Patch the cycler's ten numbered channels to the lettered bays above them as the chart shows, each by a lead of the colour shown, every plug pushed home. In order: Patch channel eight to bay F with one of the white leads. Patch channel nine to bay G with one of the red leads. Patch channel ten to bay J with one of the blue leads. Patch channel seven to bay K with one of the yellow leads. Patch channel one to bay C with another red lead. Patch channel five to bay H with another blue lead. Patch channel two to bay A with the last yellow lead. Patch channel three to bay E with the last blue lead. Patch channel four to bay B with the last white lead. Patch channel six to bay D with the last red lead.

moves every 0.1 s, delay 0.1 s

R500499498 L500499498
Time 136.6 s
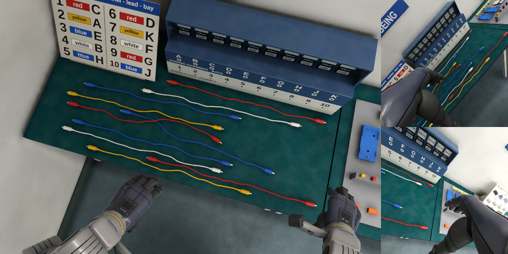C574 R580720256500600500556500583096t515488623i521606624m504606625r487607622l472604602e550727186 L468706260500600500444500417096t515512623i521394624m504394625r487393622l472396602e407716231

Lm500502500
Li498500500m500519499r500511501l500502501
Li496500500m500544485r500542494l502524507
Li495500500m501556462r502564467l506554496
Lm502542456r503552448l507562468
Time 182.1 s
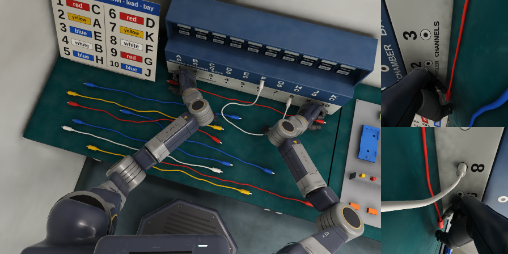C574 R611784335575564482526497597012t515527624i516566626m507543574r490540566l479539559e594731247 L483784376429564530464503407013t515473625i515434625m507456574r490460566l478461559e448753287

R499499497500504500500 L499500497500494500500
R500499501 L499499500
R500499503 L500500503
R500499503 L500500503
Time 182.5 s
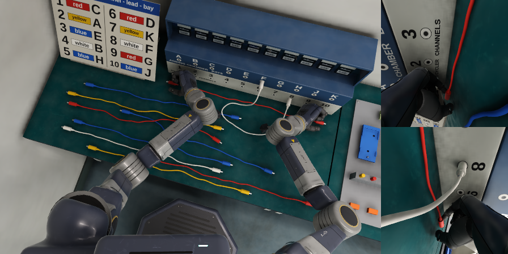C574 R611784334573564479531496595012t515527624i516566626m507543574r490540566l479539559e593732248 L483784375427564524472504404013t515473625i515433625m507456574r490460566l478461559e450751289

R500499502 L500499502
hold
hold
hold
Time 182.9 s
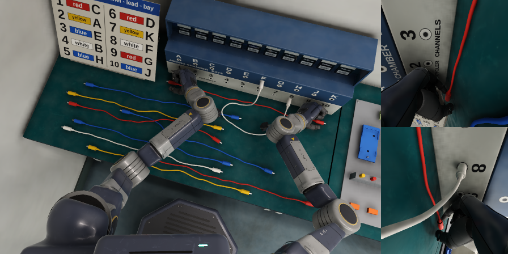C574 R611784335574564478531496595012t515527624i516566626m507543574r490540566l479539559e593732249 L483784376427564524472503404013t515473625i515434625m507456574r490460566l478461559e451751290

hold
hold
hold
R499502499498500494500t500505500i500494500e497498508 L500503500501500505500t500494500i501504501
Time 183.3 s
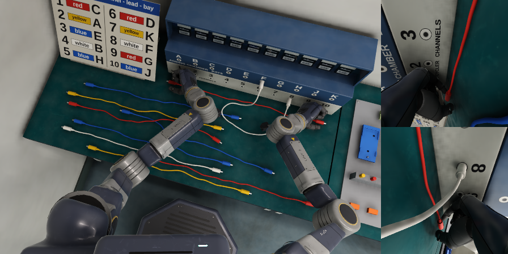C574 R611784335574564479531496595012t515527624i516566626m507543574r490540566l479539559e593732249 L483784376427564524472503404013t515473625i515434625m507456574r490460566l478461559e451751290

R499505499497500490500 L501505500503499510500
R499504500498500492500t500505500i500494500 L500504500502499508500t500494500i500505500
R499503500t500505500i500493500 L500503500t501494500i500507500
Rt501505500 L499502500500500500500t501494500i500507500
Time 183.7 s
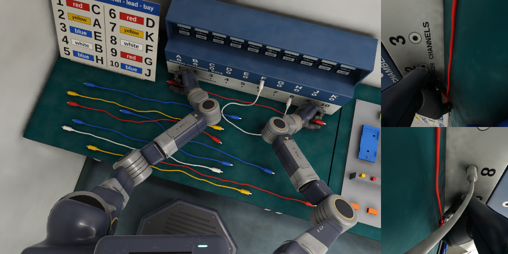C574 R611785335580556477531496595006t514531624i516561626m507543574r490540566l479539559e591731252 L483785376421556525472503404007t514468625i515437626m507456574r490460566l478461559e453750291

Rt501505500i501492500 L499502499t502493499i501508499
Rt501502500i501495499 Li501508499
Rt502505498i502491497 Lt502494498i502510497
Rt502510496i502487495m500500497r500500497l500500498 Lt502491497i502514496m500500497r500500498l501500498
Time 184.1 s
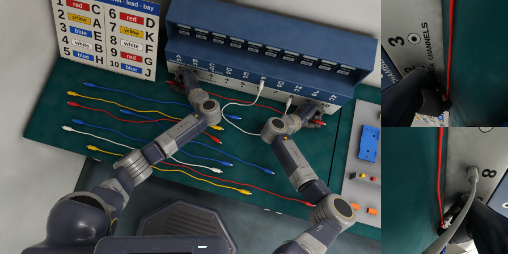C574 R611785335580555477530496595002t514534625i515559627m507543574r490540566l479539559e591732253 L483785376421555526472504404001t514465625i515440627m507456574r490460566l478461559e453749291

Rt503513496i503484494l501500497 Lt502487496i503517494r500500497
Rm500500497r500500497 Li503516494m500500497l501499497
Rt502511497m500500497r500500497l501501497 Lt502487496i503517494m500500497r500500497
R499501498t502513496i503483494m500500497 L498501498t502485495i503518493m500500497r500500497l501500498
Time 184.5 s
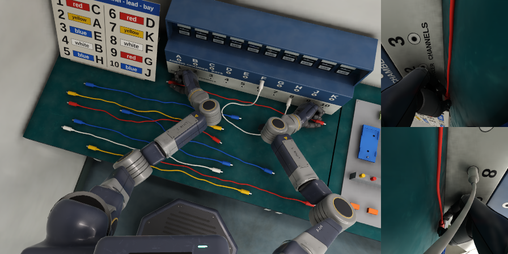C574 R611785335580555477530496595001t514535624i516558626m507544571r490540563l479539557e591732253 L483785376421555526472504404000t514464625i515441627m507456571r490460563l479461557e453750291

R497495495499499501500t502515495i503481493m500500497r500500497l500500498 L498495495499501499500t503483494i504520492m500500497l500500498
R495487490499498501500m500500497r500500497l500500498 L498488490499503500500m500500497r500500497l500500498
R493478482500495500500t502513495i503484494m500500497l500500498 L496480481500505500500t502485495i502517494m500500497l500500498
R490475474501492500500t501508497i502489496m500500497r500501497l500501498e519495473 L494475472500507500500t502490497i499512496m500500497r500499497l500499498
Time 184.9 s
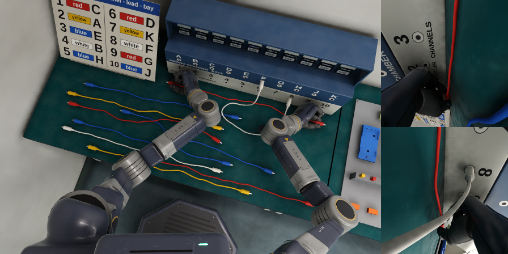C574 R610783334580556478529497596000t514535624i516557626m507544568r490540560l479540554e592731250 L483783375422556527469504405000t514464625i518442626m507456568r490460560l479460555e451751290

R488476464500490500500i502490497m500500497e521494463 L491476463500510500500i500511496m500500497l500499498
R486478457500488500500t502510497i502489496l500501499e521493455 L488479456500513500500t503488497i502513496
R485480452500486500500t502513497i502488496m500501498r500501499l500501499e521490449 L486481451500514500500t503486496i502515495m500499498r500499498l500499498
R486481450500485500500t502514496i502486495e519484446 L486482449500515501500t503484495i503516495
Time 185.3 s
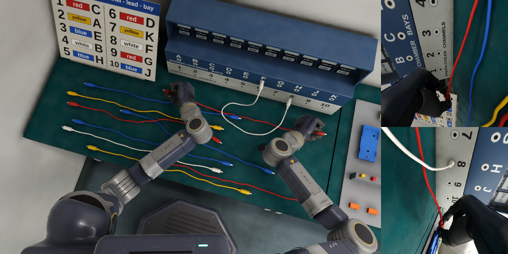C574 R605773320582556491514496599001t514534624i516557626m507544564r490541557l478541552e601729233 L479773360427556539455504411001t514465625i516442626m507456564r490459558l478459552e441759274

R487481454499484500500t502516495i502485494r500501499l500501499e518475448 L489481453500517501500t503483494i503518494
R489479462499482500500t502517494i502483493r499501499 L493479460500518500500t503481493i504519493r499498499
R492476473499482500500 L498476472500518500500
R495475484500482500500 L503474483500518501500t502482494i502519492
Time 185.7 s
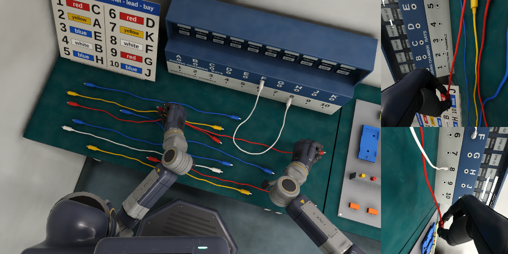C574 R599764301582556512488496599001t514534624i516556626m507545563r490542556l478542551e608719210 L475764340440557556434504425001t514464625i517442627m507455563r490458556l478458551e438761241

R497475496500481500500r500501500 L510474492500518501500t503485495i499517493
R498476505499481500500 L518476498500518500500t504490497i498512495
R499479511499481500500t503514495i503484494 L529480502500518500500t505491497i502511496
R499484515500482500500t503516495i503483494 L539483504500518500500t504490497r500500501l500500501
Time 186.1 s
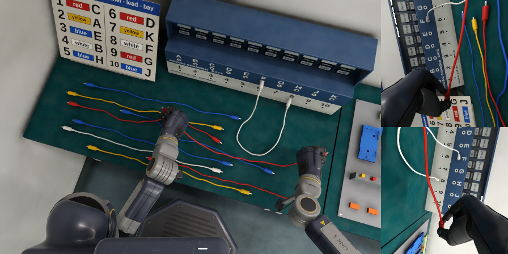C574 R597753299576556534461496592001t514535624i516557626m507545563r490543556l478542551e612700197 L480753336457556571416503446001t514464625i516442626m507455563r490457556l478458551e438760235

R499488518501483500500 L545487505500518500500t502490497i502510497m500500501
R499491520501483500500t502514496i502485495 L548490506500517500500t500488497i501511497
R499494520500484500500t502516495i503484494 L549493506500516499500t500486496i502513496
R499495520500485500500t502517494i503483493 L549494506500515499500t500485495i502515495m500500499
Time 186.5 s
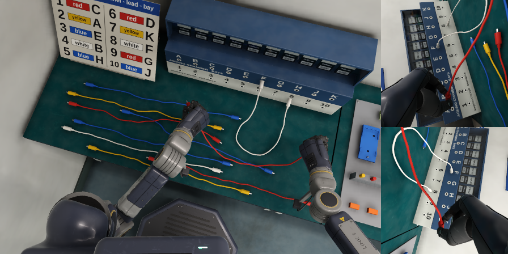C574 R597748308564556553438496579001t514534624i516557626m507545563r490543556l478542551e613687197 L501747339477556580405503470002t516465625i516442626m507455564r490457557l478458551e438762254

R499497520500486500500t502512496i502488495 L549496506500515499500t501484494i503517494r500500499l501500499
R499498521500486500500t502507498i501492497 L550497506500514499500t501482494i503518493
R499499521500487500500t502508498 L550497506500514499500i503519493
R499501521501487500500m500500501r500500501l501499501 L550498506500514499500t501482494
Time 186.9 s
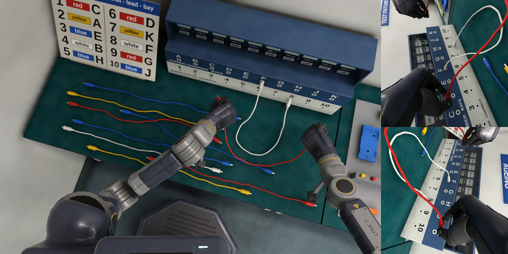C574 R597747318551556565423497563001t514534624i516557626m507545563r490543556l478542551e614683203 L524745341495556583400503492001t515464625i516442626m507455563r490457556l478458551e442759274

R498502521501487500500 L549499507500513499500
R498504521500487500500 L549499507500513499500e517480535
R499508522500487500500 L549501508500514499500
R499513522500488500500 L548503508500513499500
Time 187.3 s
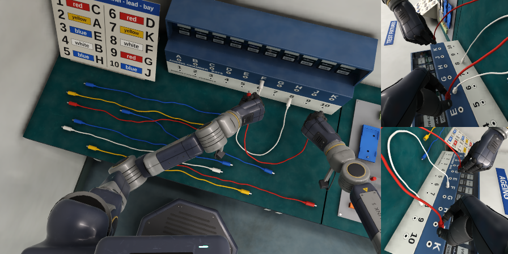C574 R596748328537556574412497547002t515534624i517557626m507545564r490543557l478541552e615686210 L547745343511556582401503512001t515464625i516442626m507455563r490457556l478458551e450751290

R500524520500489500500 L542507508500511499500
R500534517500491500500 L533511508500509499500
R500539511 L519514506500506499500
R499540506500499500500 L506516505
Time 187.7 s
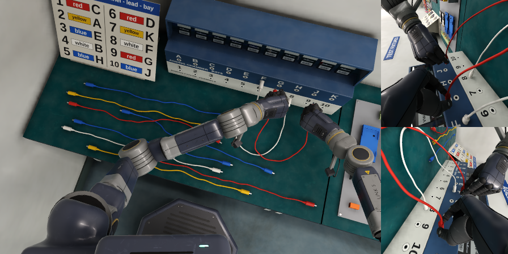C574 R597759337524556579405496531002t515534624i517557626m507545564r490543557l479541552e615697220 L567748347525556579404503528001t515464625i516442626m507455563r490457556l478458551e458743299

R499534504 L499515505t501485495i503517494
R500524504 L499512505t500489496i502512496
R501513503 L499507503t500491497i502510497
Lt500490497m500500501r500500501l500500501
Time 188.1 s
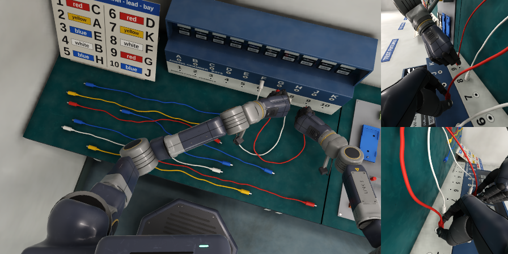C574 R597774340523556580405496530002t515534624i517557626m507545564r490543557l479541552e612710224 L569754349527556579405503530001t515465625i516442626m507455563r490457556l478458551e459743298

hold
hold
hold
hold
